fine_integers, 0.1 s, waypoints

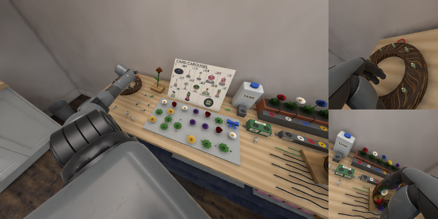R 520 -312 419, 0 0 -100, 100 0 0, 96, tips 17 -13 122, 29 106 123, 6 107 125, -18 107 121. L 419 794 77, 1 -1 -100, -31 -95 0, 76, tips 17 0 124, 28 -93 125, 6 -93 125, -13 -40 67. Base. Head 45 50. Camera 105 55 648, 46 46 -77, 71 -71 0
51987,-31168,41935,-22213,-22210,7,9600,1683,-1272,12193,2906,10596,12349,560,10700,12461,-1797,10679,12108,41883,79429,7750,30988,-4900,233,7632,1707,-19,12377,2780,-9305,12473,560,-9298,12455,-1309,-4023,6717,0,0,0,7852,8710

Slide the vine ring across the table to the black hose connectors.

51946,-31222,41954,-22214,-22212,4,9600,1682,-1267,12195,2905,10593,12350,560,10697,12462,-1797,10676,12109,41824,79365,7032,30988,-4890,240,7585,1713,-15,12380,2789,-9305,12475,560,-9244,12454,-1303,-4045,6617,0,0,-6,7836,8710
